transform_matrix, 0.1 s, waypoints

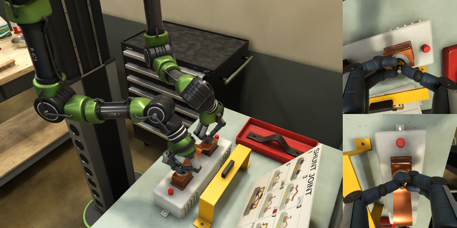R 432 -105 988, 1 1 -100, -100 -6 -1, 0, tips 0 -9 125, 12 0 126, -12 17 131. L 430 79 988, 1 0 -100, 36 93 0, 5, tips 0 10 126, 12 -13 131, -12 -9 131. Base. Camera 756 -583 1683, -47 63 -62, 81 59 -2
right matrix: 0.059 -0.998 0.007 0.432 -0.998 -0.059 0.007 -0.105 -0.006 -0.007 -1.000 0.988; gripper: 0.000; thumb: 0.000 -0.009 0.125; index: 0.012 0.000 0.126; middle: -0.012 0.017 0.131
left matrix: -0.933 0.360 0.009 0.430 0.360 0.933 -0.003 0.079 -0.010 0.000 -1.000 0.988; gripper: 0.005; thumb: 0.000 0.010 0.126; index: 0.012 -0.013 0.131; middle: -0.012 -0.009 0.131
base: 0.000 0.000 0.000

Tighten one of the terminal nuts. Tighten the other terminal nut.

right matrix: -0.096 -0.995 0.004 0.436 -0.995 0.096 -0.002 -0.107 0.002 -0.005 -1.000 0.982; thumb: 0.000 -0.003 0.122; index: 0.012 -0.002 0.125; middle: -0.012 0.000 0.124
left matrix: -0.864 0.503 0.003 0.431 0.503 0.864 0.006 0.086 0.001 0.006 -1.000 0.981; gripper: 0.000; thumb: 0.000 0.002 0.121; index: 0.012 0.001 0.124; middle: -0.012 0.002 0.124
